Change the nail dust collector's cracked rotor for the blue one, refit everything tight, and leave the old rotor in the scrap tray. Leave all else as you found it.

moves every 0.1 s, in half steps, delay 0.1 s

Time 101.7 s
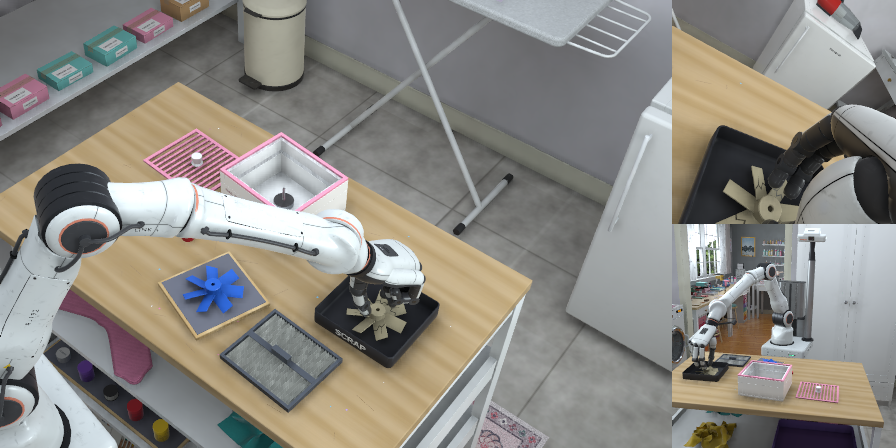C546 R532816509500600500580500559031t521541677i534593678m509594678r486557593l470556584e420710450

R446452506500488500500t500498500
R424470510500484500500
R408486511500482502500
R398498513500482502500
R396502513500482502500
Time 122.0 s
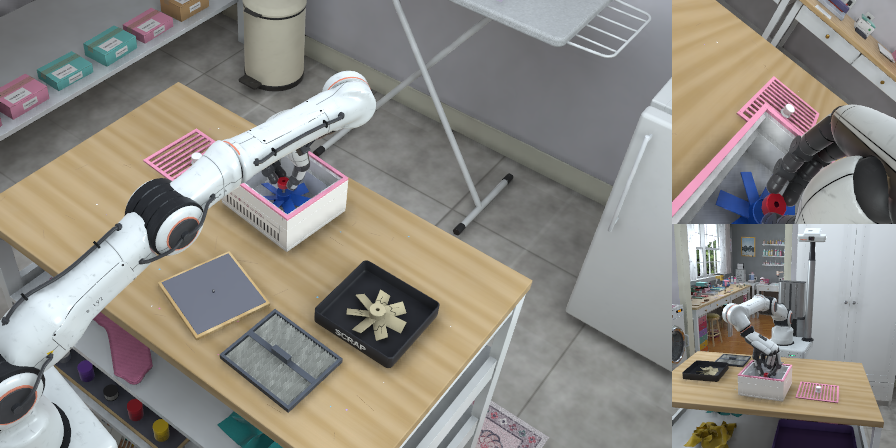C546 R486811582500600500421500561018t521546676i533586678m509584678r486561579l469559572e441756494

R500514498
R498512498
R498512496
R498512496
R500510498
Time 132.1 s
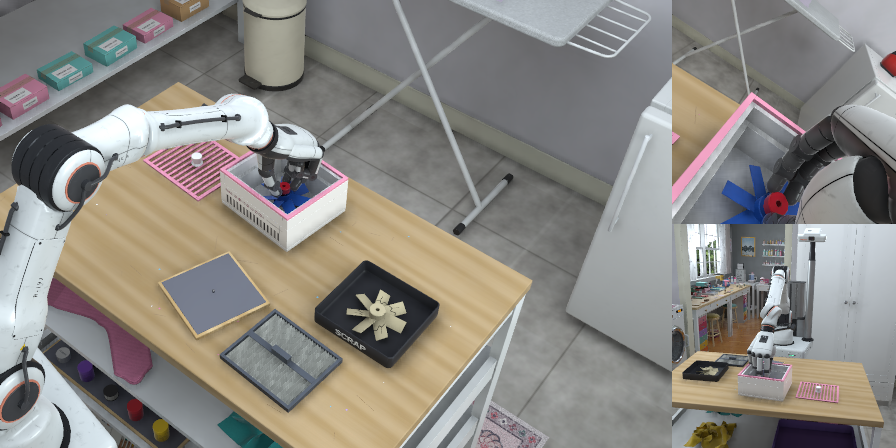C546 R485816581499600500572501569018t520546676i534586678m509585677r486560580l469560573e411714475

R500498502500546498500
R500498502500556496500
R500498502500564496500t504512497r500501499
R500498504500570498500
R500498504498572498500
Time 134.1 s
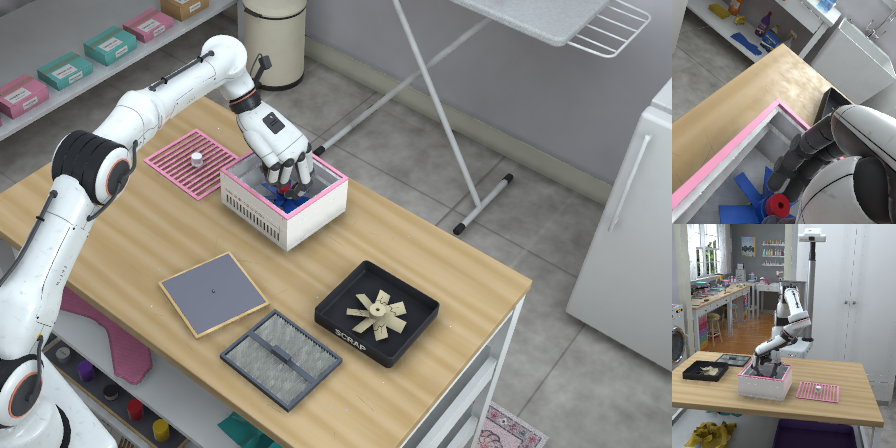C546 R485816582499600499589500455026t520542676i534590678m509590678r486561579l469560573e412735500

R498496496502428500500i500501500r500499502l500499502
R500496496502424500500i500501500m500501500r500495505l501497507
R500496496502422498500t501499500i500501500m500501500r500497508l500498505
R498498496502420500500i500501500r500499505l501498507
R498498496504426500500r500500503l501498505
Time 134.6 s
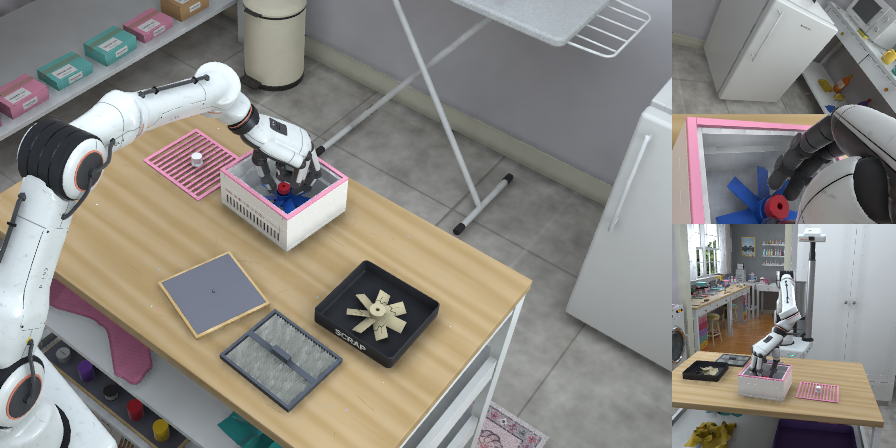C546 R485816582500600498598501519029t521541676i534591678m509592678r486557586l469557578e408721486

R500496496504438500500r500500503
R500498496502444500500l501500502
R502498496502450500500r500500503l501500502
R502498494504458502500r500500503
R502498496504462502500r500500503
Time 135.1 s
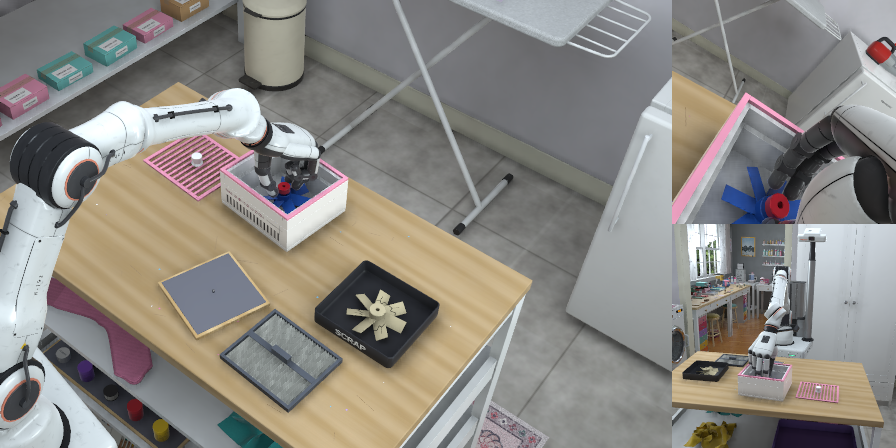C546 R485816581501600498573501568030t521541676i534592678m509592678r486557590l470556584e410715477

R500498496502460502500r500500503
R502500496502460502500
R502500498502462502500
R502500498502462502500
R500500498502460502500
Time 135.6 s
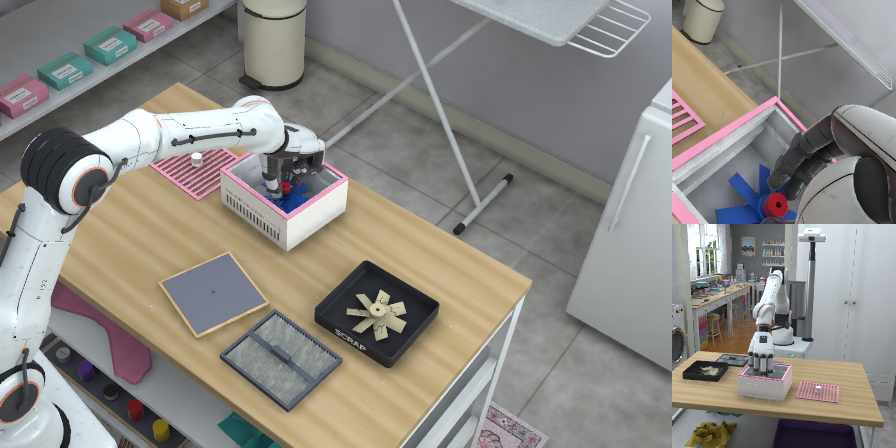C546 R485816581501600499544501590030t521541676i534592678m509592678r486557594l470555584e414715475

R500500498502454502500
R500498498502448502500
R500500496502444502500
R500500496500436502500
R500502498500426502500
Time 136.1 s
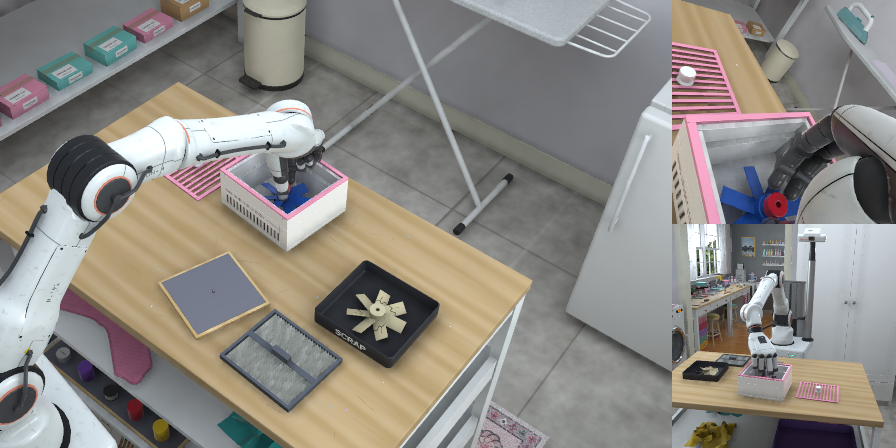C546 R485815581502600500490501599030t521541676i534592678m509592678r486557594l470555584e424722478

R502502498500422504500
R502502498498424504500t500502500i500498500m500498500
R500502496498438504500t500505500i500496500m500495500
R498502496498454504500i500496500m500495500
R500502496498460502500t500504500i500496500m500495500
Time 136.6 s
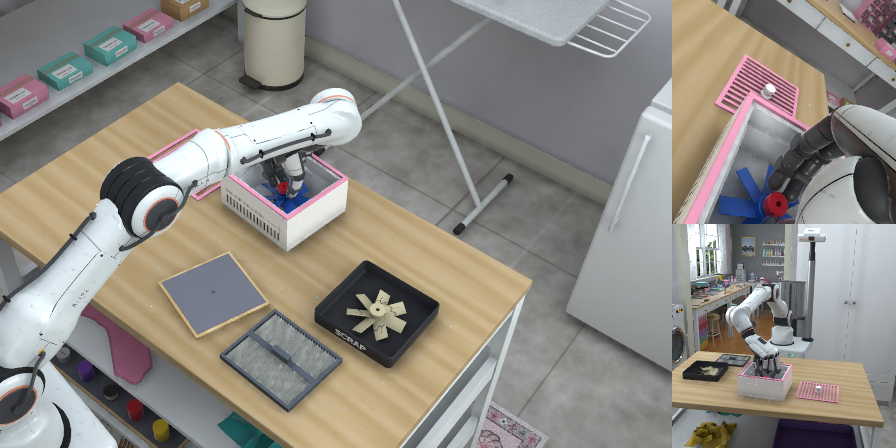C546 R486815581501600501433500574022t521544677i534588678m509588678r486557594l470555584e437742488

R500502498498462502500t500504500i500496500m500495500
R498502498498476502500t500501500i500499500m500499500
Rt500505498i499497499m500498498r500500498l500500499
Rt501510497i499496498m500497498r500500496l501500496
Rt501512497i499494498m500495498r500500496
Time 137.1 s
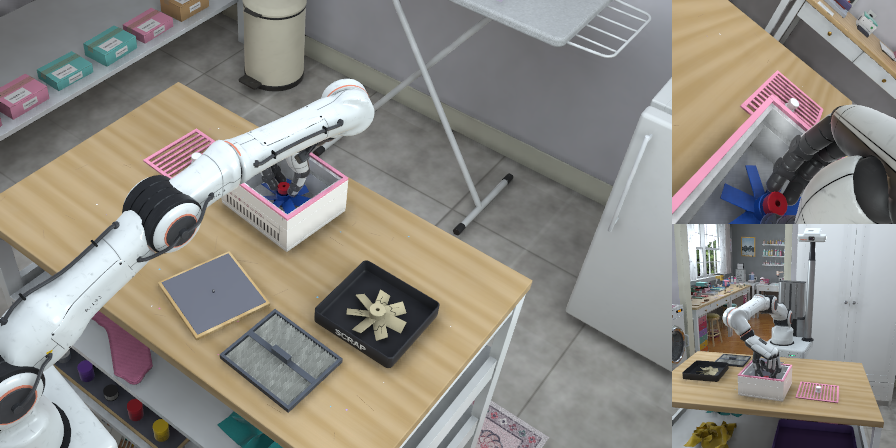C546 R486815582501600501421500561020t521546676i534587678m509586678r486557593l470555584e441753493

R498502496500502502500t501510498i499495499r500500496l501501496
R498500496500516502500t501510497r500500496l501501496
R498500496500532500500t501511497i499494498m500495498r500500496
R498500496500540498500r499501496l500501497
R498500496502548498500r499501496l500501497
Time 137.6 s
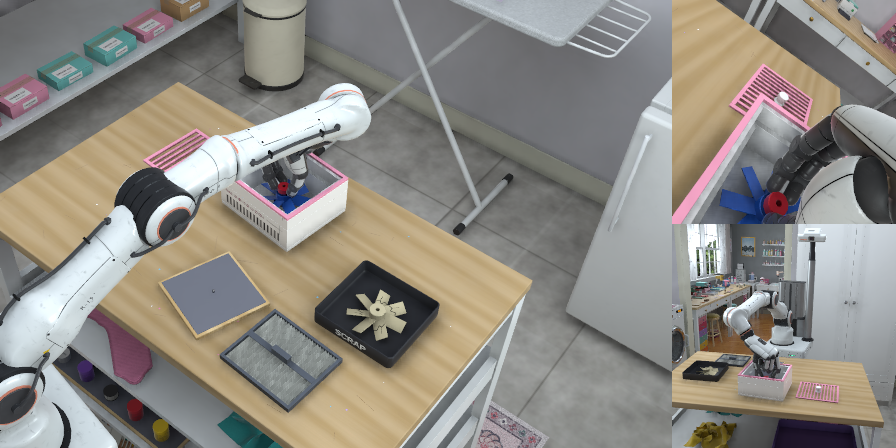C546 R486816581500600499435501576018t520547676i534586678m509585678r486557585l470557577e437743489

R498500498502560498500
R498500498502570498500t503511497i499495499r500501497l500501497
R498498498504574498500
R498498498504570498500
R496498498502566496500r499502498l500501499
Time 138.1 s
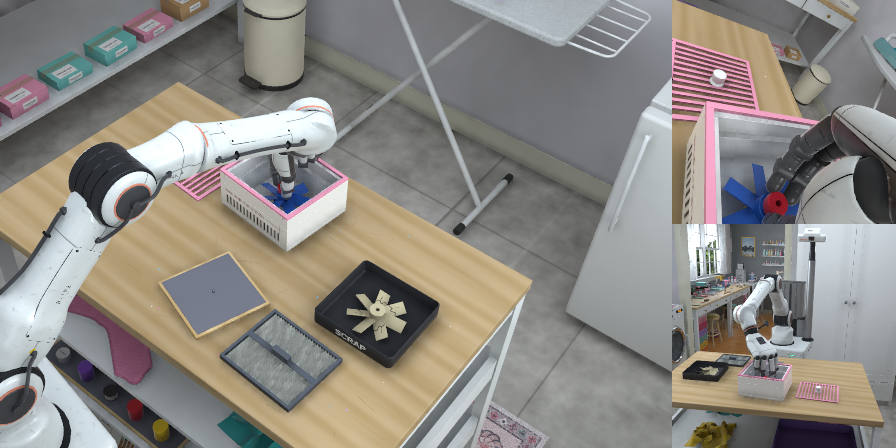C546 R486816581499600499486501599018t521546676i534586678m509585677r486558581l469558573e427726480

R496498500502562496500
R496498500502554496500
R498498500502546496500t503512497r500502499
R498498500500542498500
R498498500500542498500
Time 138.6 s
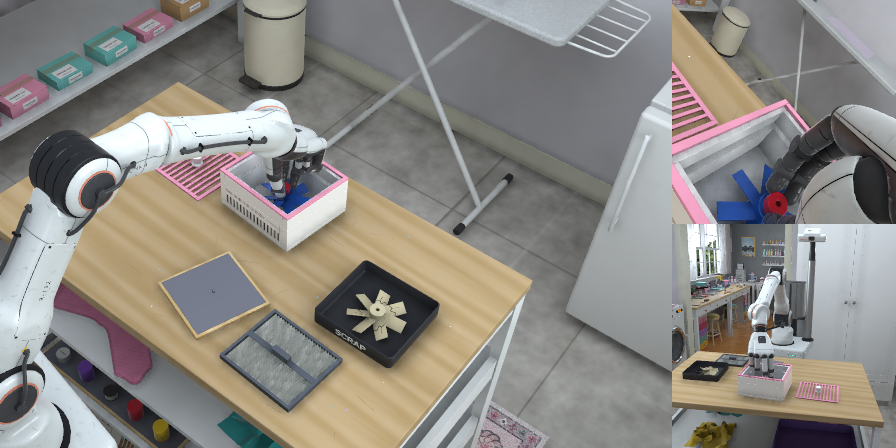C546 R486816581499600499541501591018t521546676i534586678m509585677r486561579l469559572e415716475

R498498500500540496500
R498498502500538496500
R498498502500540498500
R498498502500542498500
R498498502500542498500
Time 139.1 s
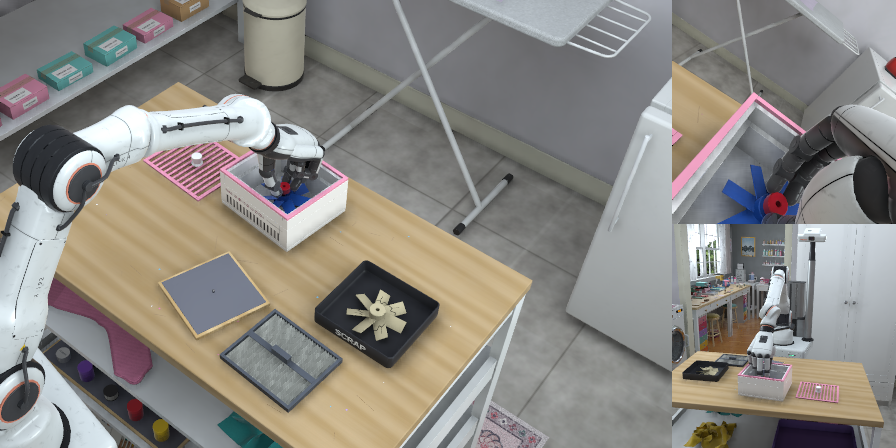C546 R485816581499600500570501571018t521546676i534586678m509585677r486561579l469559572e411715475

R498498502500544498500
R498498502500552496500
R498498502500562496500
R500498504498568498500
R500498504498572498500
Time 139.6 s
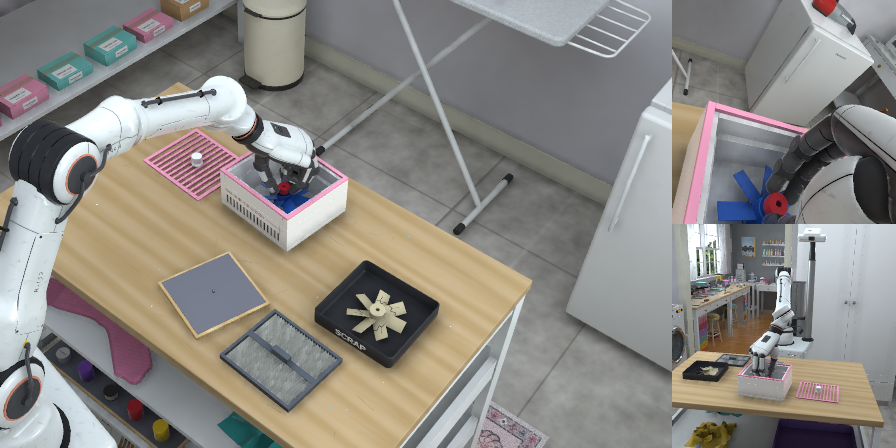C546 R485816581499600500596501528018t520546676i534586678m509585678r486561579l469559572e408716480

R500500502498574498500
R500500502500574498500
R500500502500572498500
R502500502498570500500
R502500502498566500500t505512496
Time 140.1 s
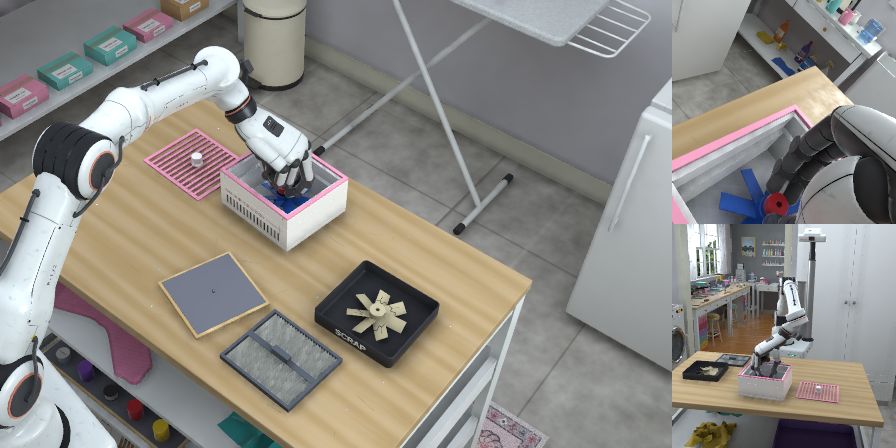C546 R485816581500600500589500454018t520546676i534586678m509585678r486561579l469559572e411733499

R502500500498552500500
R502500498498544500500
R502500498500540500500t505509498i499496499m500496499
Rt501504499i500498499m500499499
R502500498500502502500t499500500i500501500m500501500
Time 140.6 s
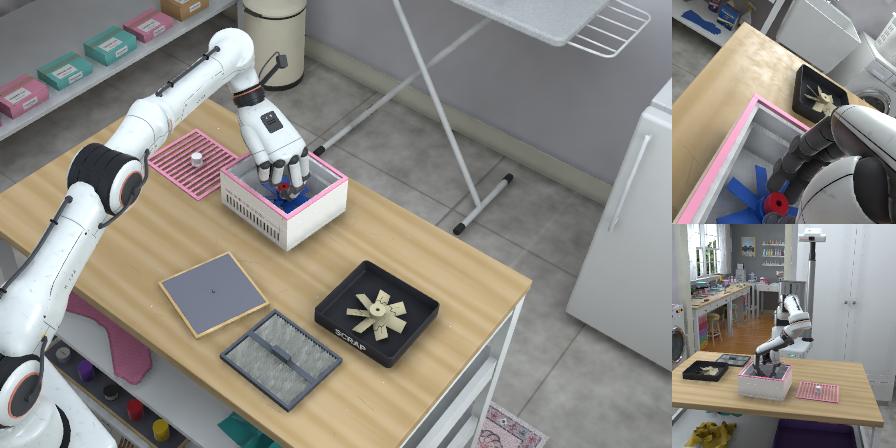C546 R485816582500600500565500424018t520546676i534586678m509586678r486561579l469559572e416751509

R502500498500480502500t499499500m500501500
R502498498500462500500t500498500i500502500m500502500
R500496498500454498500t500498500i500503500m500502500
R498498498500446500500t500497500i500504500m500503500
R498498496502436500500t500497500
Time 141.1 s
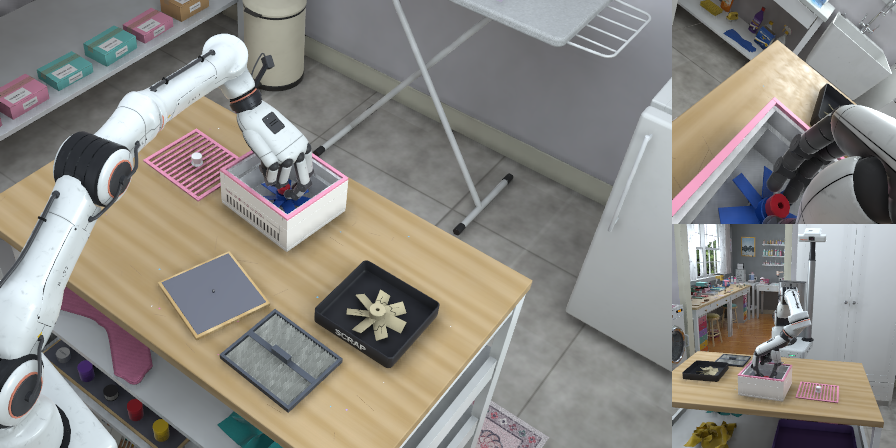C546 R486816582500600499584500445025t520543676i534589678m509589678r486561579l469559572e413741504

R498498496502428500500t500499500m500502500r500499501l500499501
R498496496502424500500t501500500i500501500m500502500r500498506l501497504
R500498496502422498500t501500500r500498505l500498504
R498496496504422500500r500498509l501498507
R498496496504424500500r500500506l501499506
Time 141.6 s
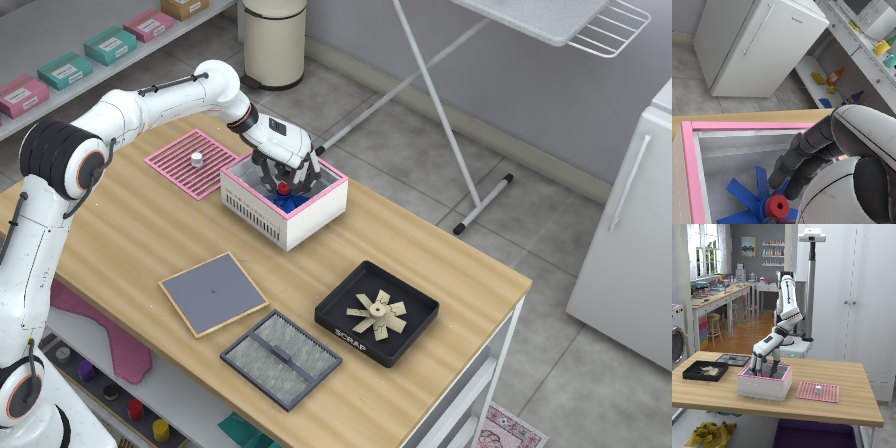C546 R485816581500600498598501520029t520541676i534592678m509592678r486558586l469557577e408719484

R500496496504432500500t501499501r500500505l501500504
R500498496502440500500r500500503l501500502
R500498496502448500500l500500503
R502498496502456500500r500499502
R502500496504460502500r500499502l500500502
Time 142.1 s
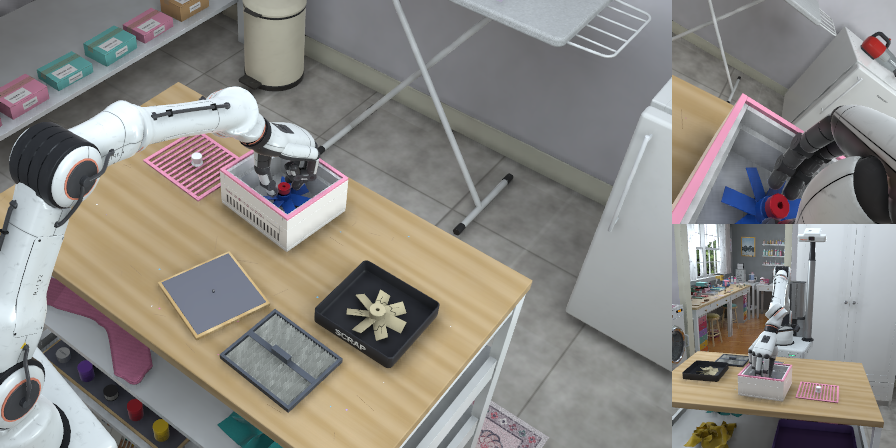C546 R485816581501600498573501568030t521540677i534592678m509592678r486558592l469556584e410715476

R502500496502460502500
R502498496502462502500
R500498496502460502500
R502498496502460502500
R500500498502460502500
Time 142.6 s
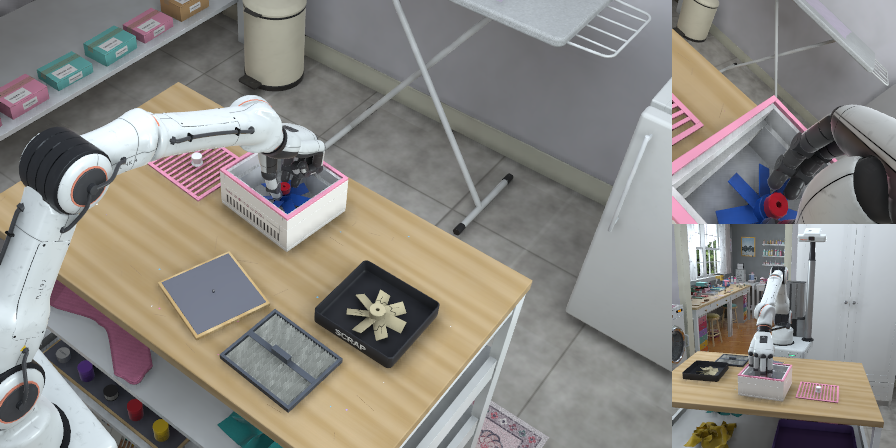C546 R485816581501600499542501591030t521540677i534592678m509592678r486557593l469556584e414716475

R500502498502458502500
R500500498502452502500
R502500498502446502500
R500500498502438502500
R500500496500430502500
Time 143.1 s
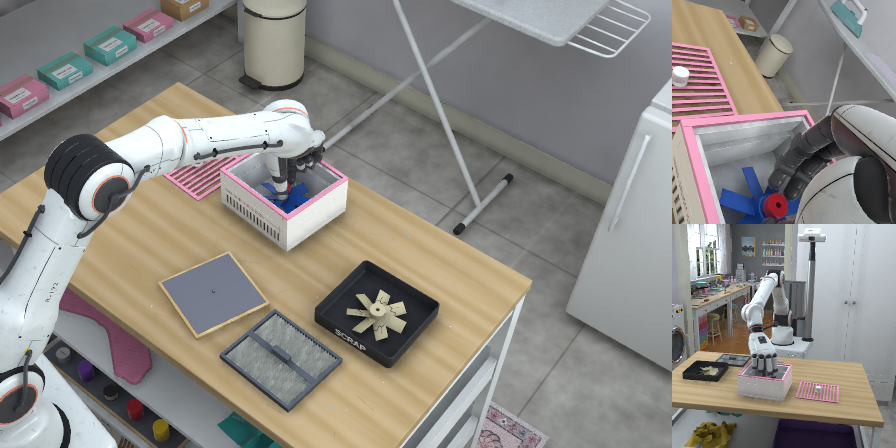C546 R485816581502600500495500600030t521540677i534592678m509592678r486557593l469556584e423722478

R502500496500424502500
R502502498500424504500
R500504498498432504500t500506500i500495500m500495500
R500504496498448504500
R500502496498456504500t500506500i500495500m500494500
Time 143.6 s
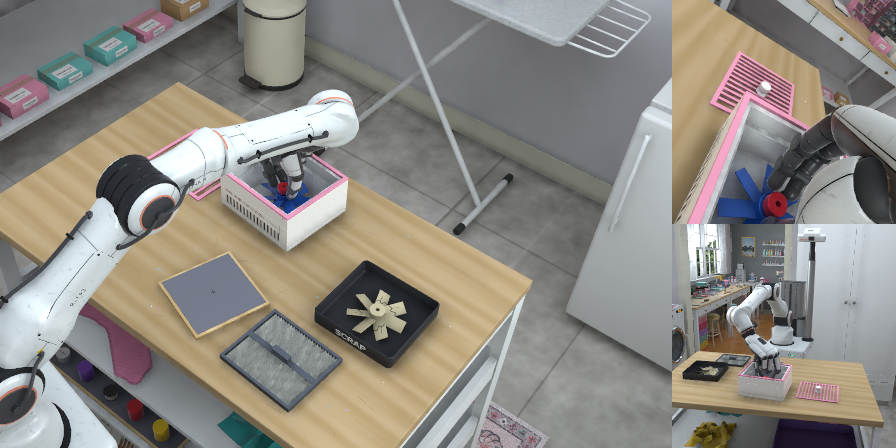C546 R486816581502600501439500579025t521543677i534589678m509590678r486557593l469556585e434736486

R500500498498460502500t500501500i500495500m500494500
R498502498498470502500t500502500i500499500m500499500
R498502496498486502500t500507498i499497499m500499499r500500499l501500499
Rt500512496i499496498m500498498r500500496l501501496
Rt501515496i499493498m500495498
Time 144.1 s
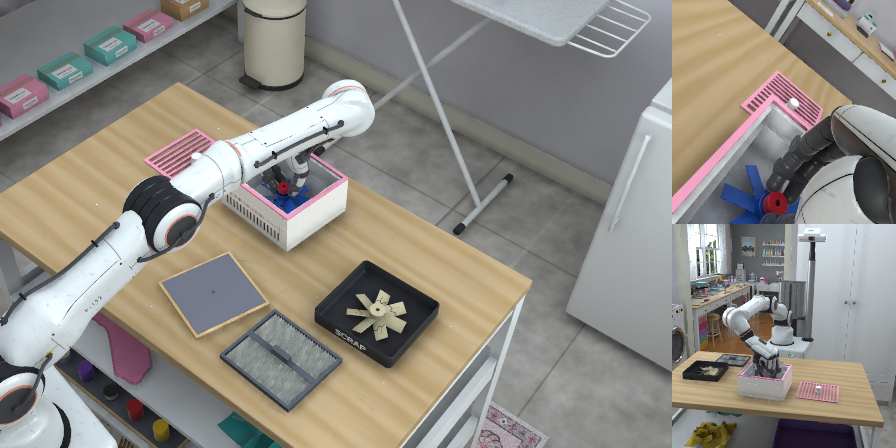C546 R486816581501600501421500561019t522547677i534587678m509586678r486557592l470556583e441754493

Rt501513496m500494497r500500496l501501496
Rr500500496l501501497
R496500498500502500500r500500496l501501497
R496500496500518500500r500501496l500501497
R498500496500534500500m500495498r500501496l500500497
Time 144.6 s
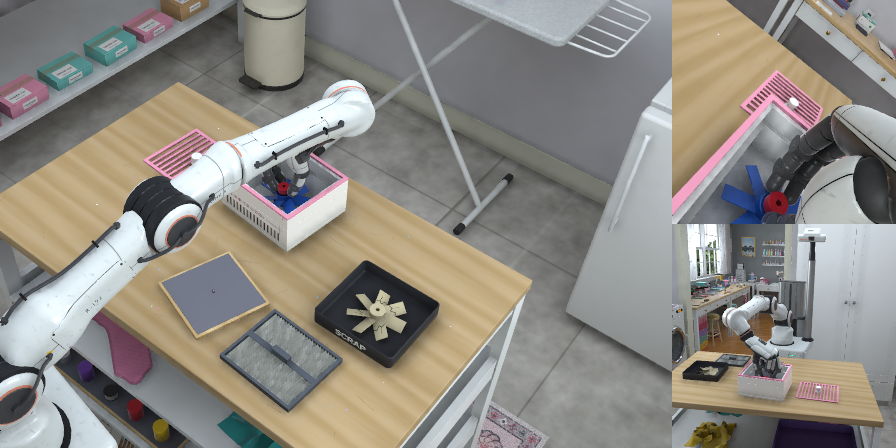C546 R486816581500600500424500565018t521547676i534586678m509586677r486557586l470558577e440750492

R498500496502540500500r500501496l500501497
R498500498502548498500
R498498498502562498500r499501497l500501497
R498498498502570498500
R498498498502574498500
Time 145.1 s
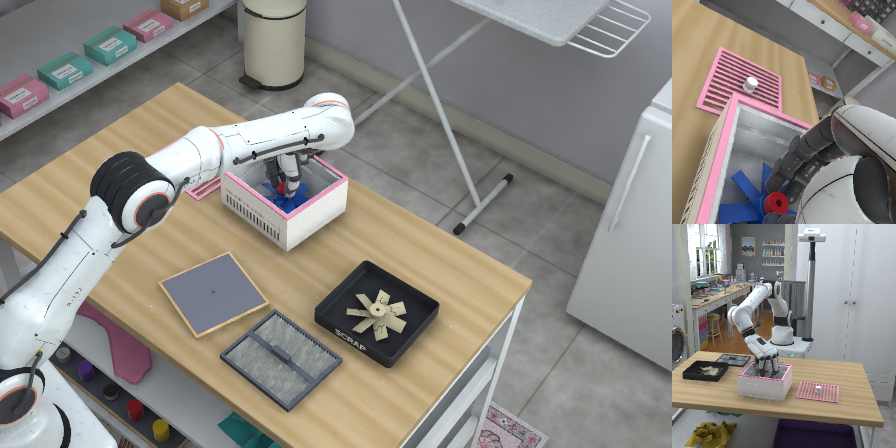C546 R486816581499600499460501592018t520547676i534586678m509586677r486559581l469559573e433734484

R496498498504572496500t504513496i498494498r500502499
R496498500504566496500
R498498500502560496500
R498498500502552496500
R498498500500546496500
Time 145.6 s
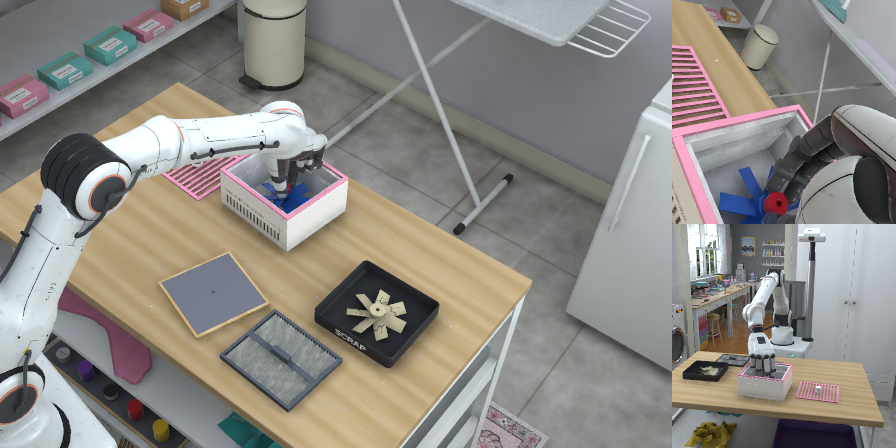C546 R486816581499600500522501598018t521546676i534586678m509585677r486560580l469559572e420719476

R498498500500544496500
R498498500500540496500
R498496500500538498500
R498498502500540498500
R498498502500540496500
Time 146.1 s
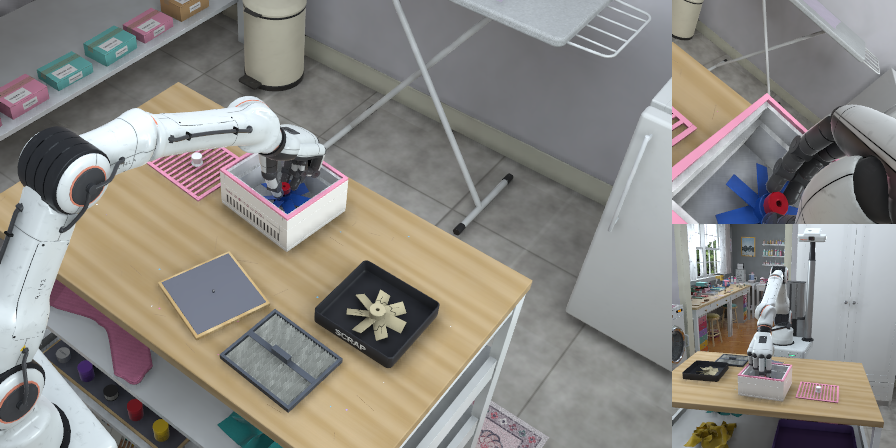C546 R485816581499600500559501581018t521546676i534586678m509585677r486560580l469559572e413715475

R498496502500540496500
R498496502500542498500
R498496502500544498500
R500496502500552498500
R500496502500564498500
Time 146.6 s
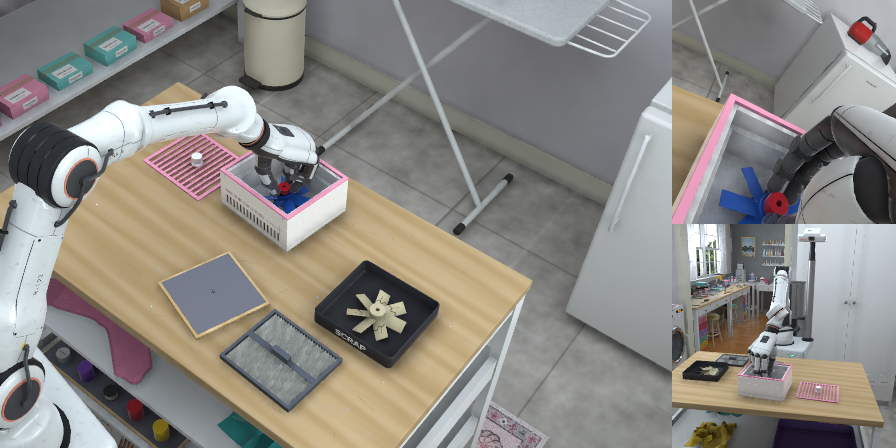C546 R485816581499600500587501550018t521546676i534586678m509585677r486560580l469559572e409715477

R500498502498568498500
R500498504498572498500
R500498502498572498500
R500498502498574498500
R502498502498572498500t505514497m499496499r499501499
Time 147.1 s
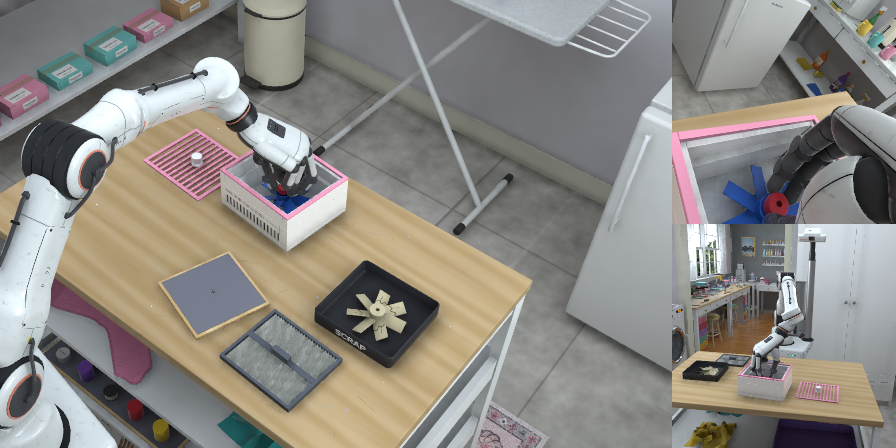C546 R485817581499600500598501478018t520546676i533586678m509585677r486560580l469559572e409726493

R502498502498570498500
R502498500500562500500
R502500500500552500500
R502500498498544500500
R502500498498538500500t504510497i499495498
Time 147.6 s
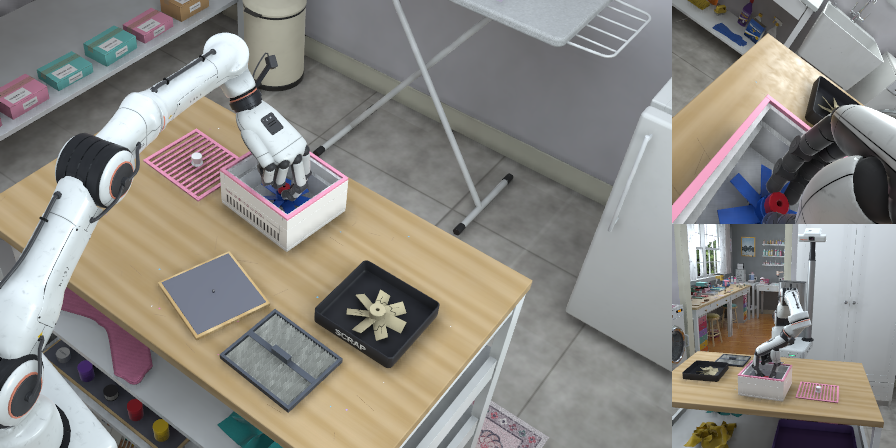C546 R485816582500600500574500433018t521547677i533586678m508586678r485561579l469559572e414742505

Rt501503499i500498499m500499499
R502500496500500500500t500499500i500501500m500501500
R502498496500478500500t500498500m500501500
R502498498500460500500t500498500i500502500m500502500
R500498498500454500500t500498500i500503500m500502500
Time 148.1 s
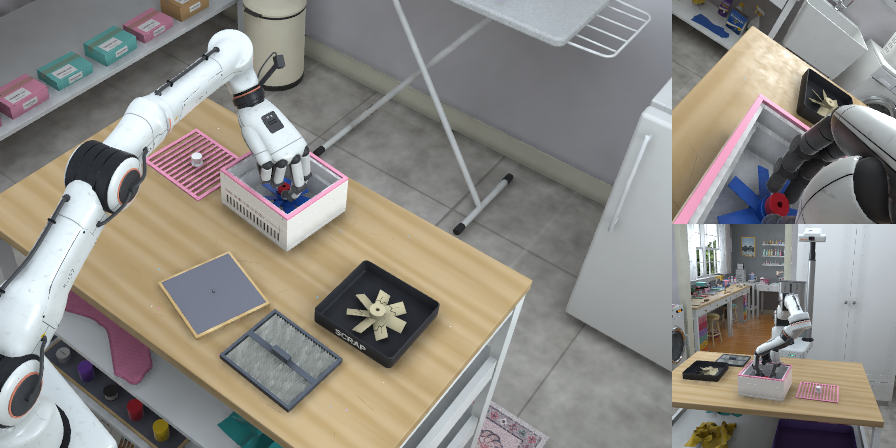C546 R485816582500600499573500431022t521544677i534587678m508587678r485561579l469559572e415749508

R498498496500446500500t500496500i500505500m500505500r500499502l500499502
R498498496502434500500i500503500
R498498496502428500500t501498500m501502500r500497509l501497507
R500498496502424500500r500498506l501499504
R500498498502420500500l501498508
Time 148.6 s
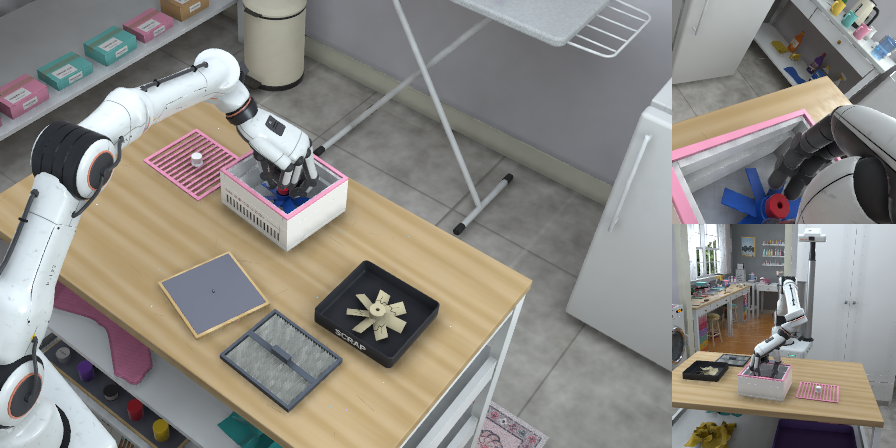C546 R485817581499600498599500484030t521540677i534592678m509592678r486558585l469557577e410728494

R498496496502420500500r500500503l501499506
R498496496504426500500
R498496496504434500500r500500503
R500498496504442500500r500500503
R500500496502448500500r500500503
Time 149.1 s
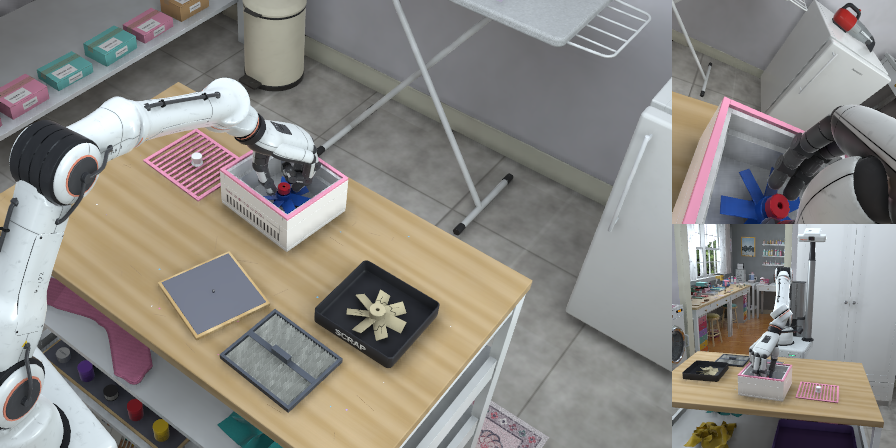C546 R485816582500600498583501555030t521540677i534592678m509592678r486558591l470555584e409715478

R502498494502456500500r500500503
R502498496504460502500
R502498496504460502500
R502500496502460502500
R500500496502460502500
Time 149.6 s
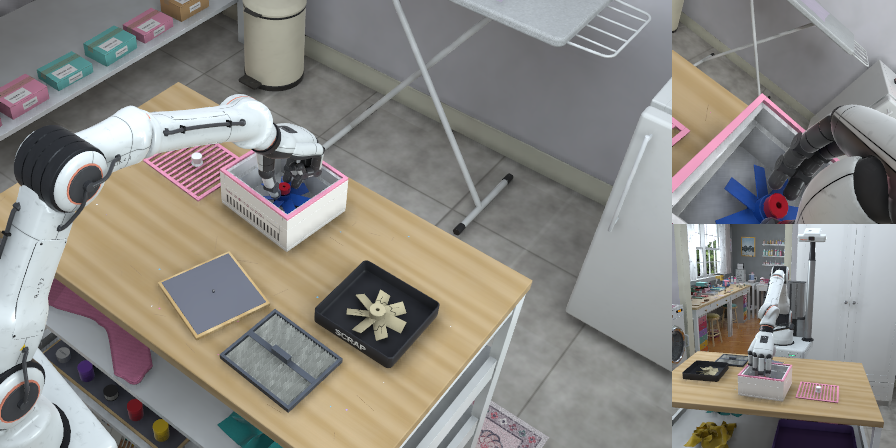C546 R485816581501600499555501584030t521540677i534592678m509592678r486557594l470556584e412715475

R500500498502462502500
R500500498502462502500
R500500496500456502500
R502500498502450502500
R502500498502446502500
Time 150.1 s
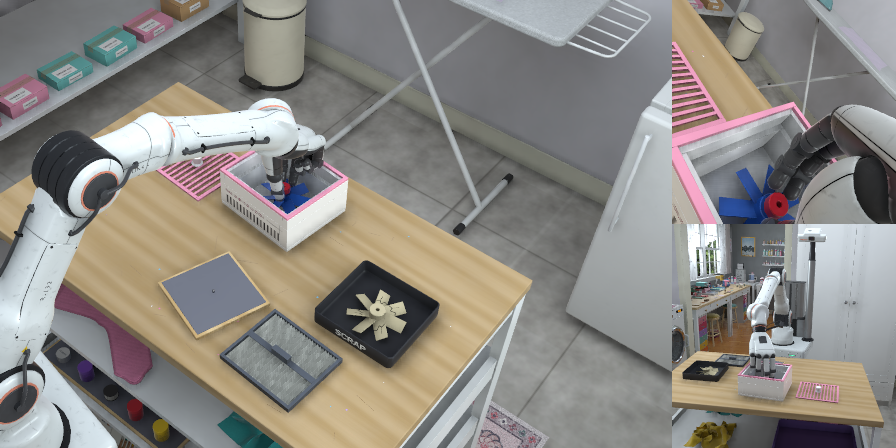C546 R485816581501600499517501599030t521540677i534592678m509592678r486557594l470556584e419718476

R500502498500438502500
R500500498500428502500
R500502498500422504500
R502502496500424504500t500501500m500499500
R500502496500434504500t500506500i500496500m500495500
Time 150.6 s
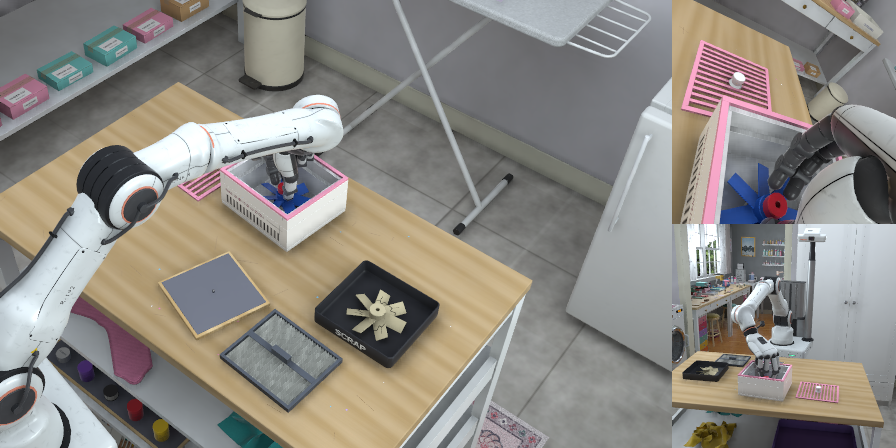C546 R486816581502600500451501587030t521541677i534592678m509592678r486557594l470556584e432733484

R500502496498450504500m500495500
R500502496498460502500t500505500i500495500m500495500
R498502498498460502500t500502500i500495500m500495500
R498502498498470502500t500503499i500499499m500499499
Rt500508498i499498499m500498498r500500497l501500498
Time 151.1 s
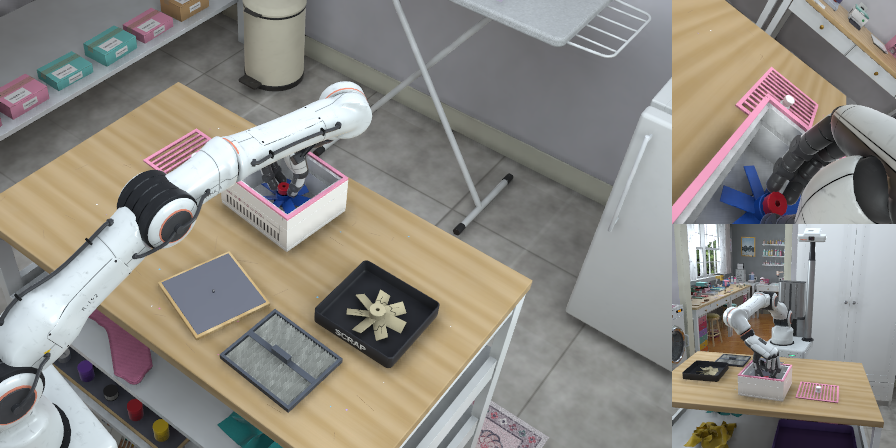C546 R486816582501600501421500562020t522545677i534587678m509586678r486557594l470556584e440752492

Rt501513496i499496498m500496498r500500496l501501496
Rr500500496
Rt501510497r500500496l501501496
R496502496500510502500t501511497i499494499m499495498r500500496l501501497
R496502496500528500500r500501496l501501497
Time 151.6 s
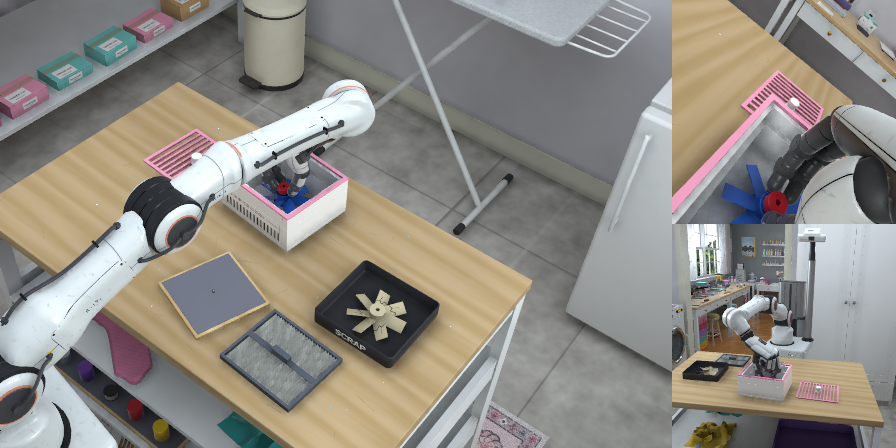C546 R486816581500600500423500563018t521547676i534587678m509586678r486557587l470557579e441752492

R498500496500540500500t501512497r500501496l500501497
R498500498502546500500m500495498r500501496l500501497
R498500498502556498500
R498500498502568498500r499501496l500501497
R498500498502572498500
